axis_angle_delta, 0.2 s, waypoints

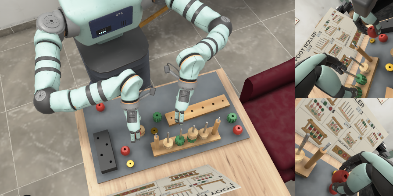R 585 -104 141, 0 0 -100, 90 -43 0, 30, tips 13 18 105, 18 60 105, 3 62 106. L 604 62 175, 2 0 -100, -80 61 -1, 46, tips 13 -10 104, 18 -69 106, 3 -69 105. Camera 990 -202 1077, -47 18 -86, 43 90 -5

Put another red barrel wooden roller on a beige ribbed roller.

right position: 3.8 4.4 6.2; rotation: 0.03 -0.14 -0.99 3.2; gripper: 1.6; thumb: 0.1 1.4 -0.3; index: -0.1 -0.8 -0.2; middle: 0.0 -0.6 -0.2
left position: -8.0 -4.9 -2.7; rotation: -0.02 0.10 -0.99 9.4; gripper: 4.6; thumb: 0.0 0.1 0.0; index: 0.0 0.0 0.0; middle: 0.0 -0.1 0.1
